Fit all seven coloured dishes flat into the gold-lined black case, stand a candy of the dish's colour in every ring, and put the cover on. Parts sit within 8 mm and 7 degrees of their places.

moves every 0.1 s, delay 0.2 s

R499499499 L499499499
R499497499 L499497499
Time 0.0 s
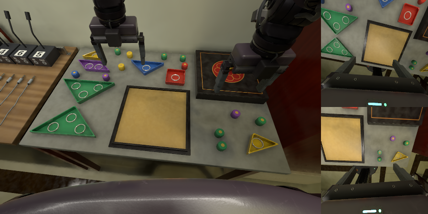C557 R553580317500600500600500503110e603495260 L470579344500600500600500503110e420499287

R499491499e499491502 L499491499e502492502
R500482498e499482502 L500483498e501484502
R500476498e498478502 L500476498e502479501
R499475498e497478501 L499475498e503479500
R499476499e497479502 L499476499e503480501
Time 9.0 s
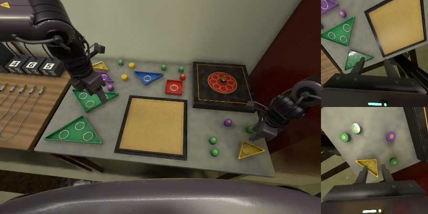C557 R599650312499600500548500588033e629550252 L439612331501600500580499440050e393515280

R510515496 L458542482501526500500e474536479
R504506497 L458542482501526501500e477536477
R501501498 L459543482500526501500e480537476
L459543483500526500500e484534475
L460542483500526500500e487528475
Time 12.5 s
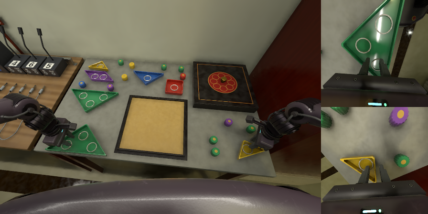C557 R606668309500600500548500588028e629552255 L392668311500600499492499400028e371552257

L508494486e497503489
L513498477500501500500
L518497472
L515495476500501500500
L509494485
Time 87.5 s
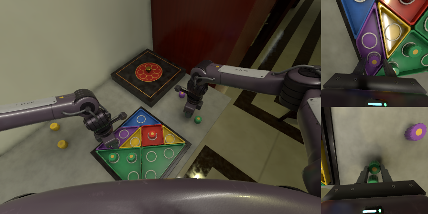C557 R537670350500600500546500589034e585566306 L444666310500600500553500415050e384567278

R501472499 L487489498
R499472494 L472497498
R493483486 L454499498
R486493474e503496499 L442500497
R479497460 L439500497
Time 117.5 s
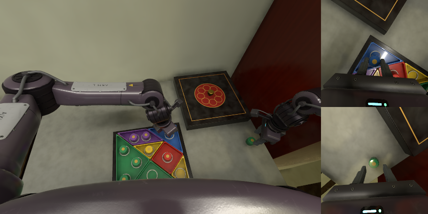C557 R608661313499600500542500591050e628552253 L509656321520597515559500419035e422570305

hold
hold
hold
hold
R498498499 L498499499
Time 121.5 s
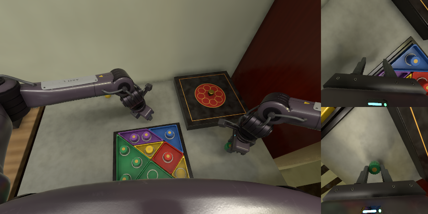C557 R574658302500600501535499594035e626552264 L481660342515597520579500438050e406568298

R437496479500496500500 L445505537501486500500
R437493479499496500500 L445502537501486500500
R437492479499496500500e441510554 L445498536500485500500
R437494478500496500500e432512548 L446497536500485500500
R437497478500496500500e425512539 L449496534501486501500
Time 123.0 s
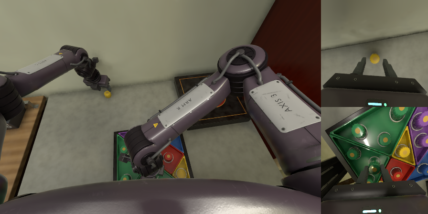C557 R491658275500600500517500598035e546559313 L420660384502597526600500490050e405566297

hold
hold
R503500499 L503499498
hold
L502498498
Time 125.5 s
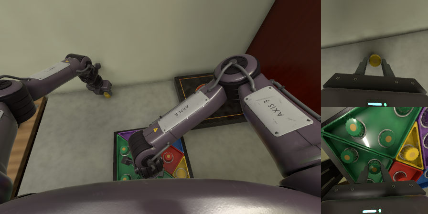C557 R491666274500600500517500599040e545564312 L420669383502597525600500490036e409571298

R501493499 L502496498
R501483499 L502492498
R504482503 L504483495500501500500
R509490510 L510471488500503500500
R518496521e525487504 L521471478500507500500e478482490
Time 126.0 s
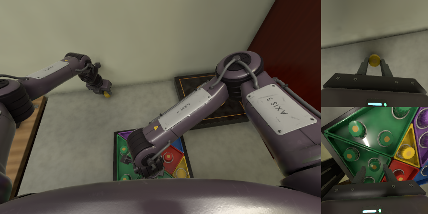C557 R491662274500600500517500599052e546562312 L421667383502597525600500490035e408570298

R528499534e538484503 L533483465500512501500
R535498544e547482500 L542493456500515501500
R538496547 L544496454500516500500
R538495547 L544496453500516499500
R537496547 L544493453499517499500
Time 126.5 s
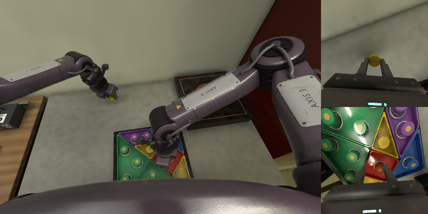C557 R505660293500600500517500599052e562555313 L437658366507597525596501471035e396563291

R536496547e533486490 L544492453499517500500
R537493547e527485490 L544495453500516500500
R538490548e523485490 L544497453500516500500
R537488547 L544498453500516500500
R537488547 L544500453499516500500
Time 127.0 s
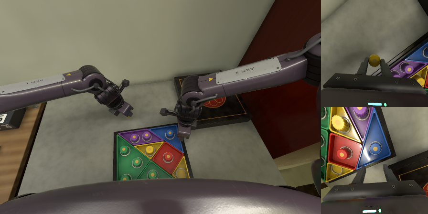C557 R525657320500600500517500599052e583546308 L461655341514597521582501442035e391564288

R537489547 L543500453499516500500
R537491547 L543499453500516499500e520507514
R536495547e500505500 L542500453500516499500e524506516
R536497547e496509503 L542499453500516500500e531508518
R536499547e491514506 L542499453500516500500e536511517
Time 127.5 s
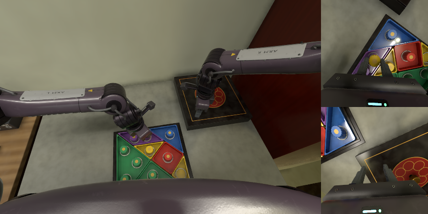C557 R545651347500600500517500599052e591541304 L485655315520597516560500420035e399567293

R535499545e485515509 L543499452499516500500e541512517
R532499540 L542500453499516500500e545511515
R525499533 L540500455500516500500
R516498522e481515509 L536499457500515500500
R508498511 L529500466500511499500
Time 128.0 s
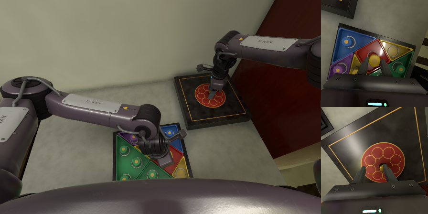C557 R563651370500600499517501599052e586547307 L506655292524597509535500406035e419572302

L519503477500507499500
R499499499 L509503487500504500500
L503501495500502500500
hold
hold
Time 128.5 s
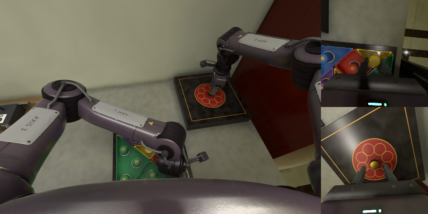C557 R567651377500600500517500599052e581550309 L521656276525597505517500401035e437577305

L499499499
hold
L499499499
R498498497 L498499500
L497500500
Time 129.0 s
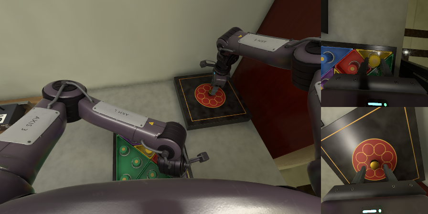C557 R567651377500600500517500599052e581550309 L521656276525597504516500401035e438577304

L498500499
hold
hold
R500504498 L500505499
R500509498 L499511499
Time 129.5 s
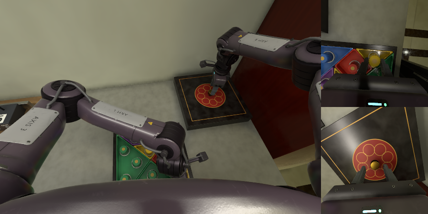C557 R567651377500600500517500599052e581550309 L520656276525597504516500401035e437577304

R499513499 L499513499
R499514499 L499514500
R499512498 L499513499
R500509498 L499510499
R499506498 L499507499
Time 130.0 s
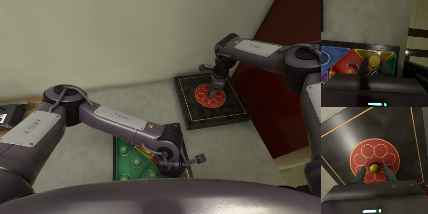C557 R567658377500600500517500599052e579554309 L520663276525597504516500401035e437580303

R499503498 L499504499
R499501498
hold
hold
R500499498500500500460 L500499499500500500515
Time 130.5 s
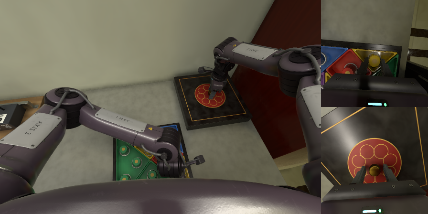C557 R567660377500600500517500599052e578557310 L520666276525597504516500401035e436582302

R500499498500500500460
R499499498500500500460 L499500499
hold
R499498498500500500463
hold
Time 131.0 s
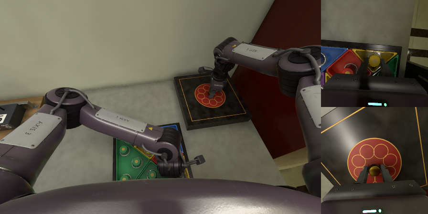C557 R567661377500600500517500599036e578557310 L520666276525597504516500401035e436582302

R499497497 L499497499
R499487497 L499488499
R499476498 L498480499e500489505
R499469499 L490484498e492489504
R498468497 L479493499e479492501
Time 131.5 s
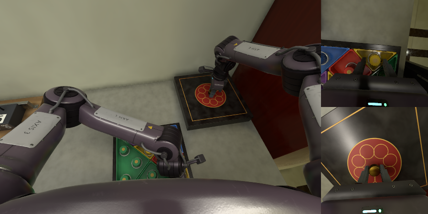C557 R567658376500600500517500599031e579555309 L520662276525597504516500401050e436581302

R493475493 L463498502e460493496
R487485487 L449500503e444490490
R478491476 L441500502e435485483
R470494467 L440499503e432481474
R467496462 L440500502e433480464
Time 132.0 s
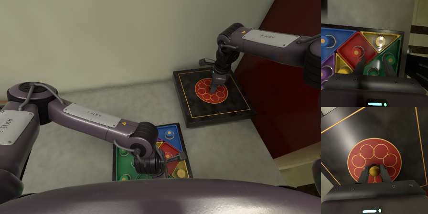C557 R563646373500600500517500598031e585547307 L501659277525597504516500401050e420576301

R466497461 L440500502e435478454
R465498462 L440500503e441477445
R465498462 L439500504e448475438
R466498461 L439501504
R466498461 L440500504
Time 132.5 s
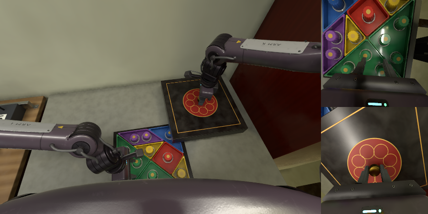C557 R545646353500600501518499598031e592545304 L468660280525597504516500401050e384565279

R466498462 L440500503
R467498463e486500507 L440500503
R466498463 L440501503
R466498462 L440502503
R467498462 L440504504
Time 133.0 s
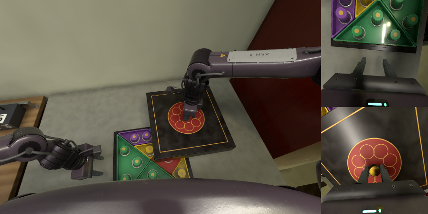C557 R526646332500600500518500598031e590546306 L435660282526597504516500401050e368554241

R467498463 L441504503e503497477
R467498463 L446501503e502499484
R467498462e466498510 L453499503e502500490
R466498462e460492509 L466498502
R468498462e461497507 L480499500
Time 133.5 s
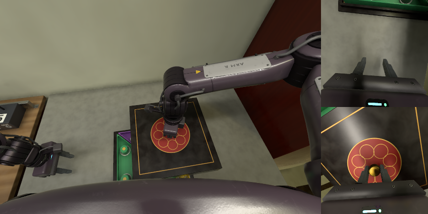C557 R508646311500600500518500598031e578549311 L403661284526597504516500401050e369550223

R471498465e464503504 L491499500
R474498469e465500502
R482499477e470493500
R489499486e480495499
R495499493e489498499 L501499499
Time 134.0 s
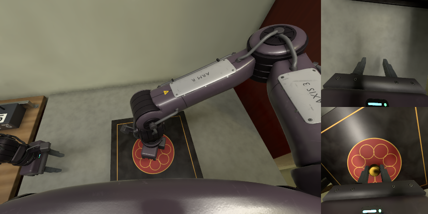C557 R492646294500600500518500598031e557548314 L395661285525597504516500401050e370550222

hold
hold
hold
hold
hold
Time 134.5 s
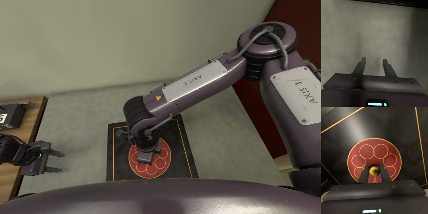C557 R489647290500600500517500599031e552547314 L395661285525597504516500401050e370550222

R502498500
L502499499
R502498500
L502499499
hold
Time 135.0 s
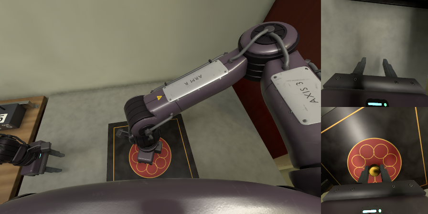C557 R489647291500600500517500599031e552547314 L395661285525597504516500401050e370550222

hold
R501509499
R501519499500501500500
R502520499
R501515499
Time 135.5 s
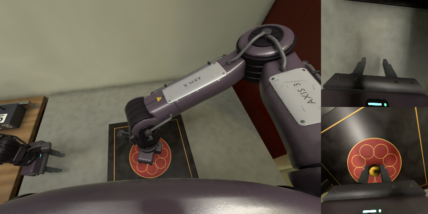C557 R489649291500600500517500599031e552548314 L396661285525597504516500401050e370550222

R501511499
R501508499
R501505499
R501502499
R501500499
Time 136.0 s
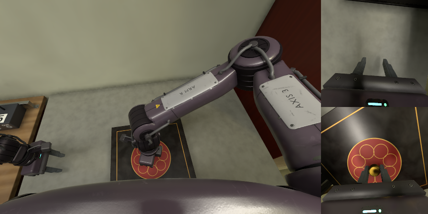C557 R489659291500600500518500598031e551554314 L396661285525597504516500401050e370550222

hold
hold
R501499499500500500521
hold
R501499499
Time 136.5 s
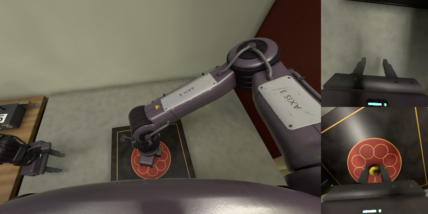C557 R489659291500600500518500598031e550555314 L396661285525597504516500401050e370550222

hold
hold
hold
hold
hold
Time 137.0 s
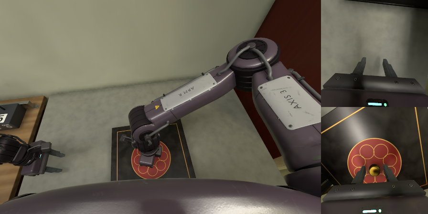C557 R489659291500600500518500598052e550555314 L396661285525597504516500401050e370550222

R501498499
R501488499
R501478499e501484501
R503471498
R506467495
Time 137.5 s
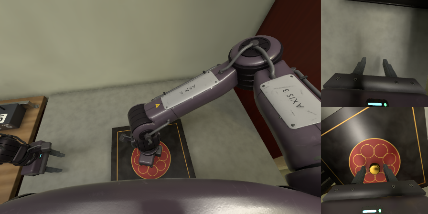C557 R489657291500600500518500598052e551554314 L396661285525597504516500401050e370550222

R514468490
R521470484e514473498
R528476478e516470497
R533482474e518480496
R533488475
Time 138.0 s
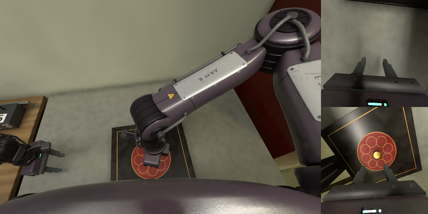C557 R496638286500600500518500598052e556541314 L396661285525597504516500401050e370550222

R528493479
R520496485
R512499490
R505500495
R502500498
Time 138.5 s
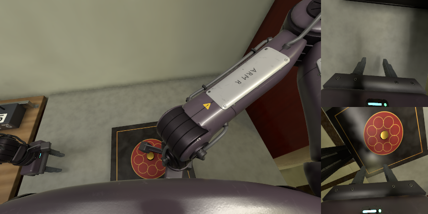C557 R510634276500600500518500598052e566536313 L395661285525597504516500401050e370550222

hold
hold
hold
hold
hold
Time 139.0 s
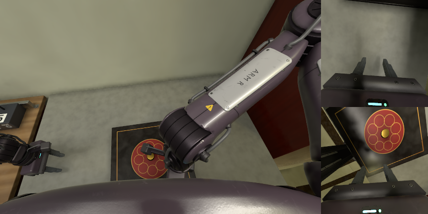C557 R511634274500600500518500598052e566536312 L395661285525597504516500401050e370550222

hold
hold
hold
hold
hold
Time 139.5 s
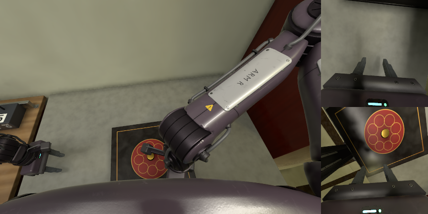C557 R511634274500600500518500598052e566536312 L395661285525597504516500401050e370550222

hold
hold
hold
hold
hold
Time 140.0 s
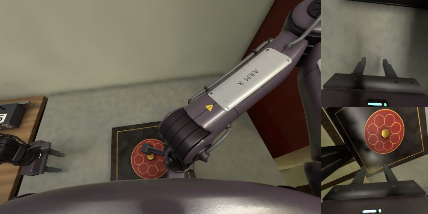C557 R511634274500600500518500598052e566536312 L395661285525597504516500401050e370550222

hold
hold
hold
hold
hold
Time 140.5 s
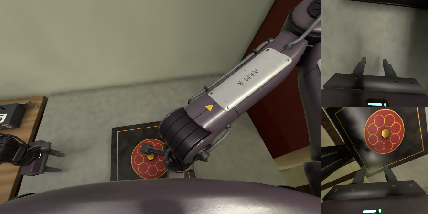C557 R511634274500600500518500598052e566536312 L395661285525597504516500401050e370550222

done
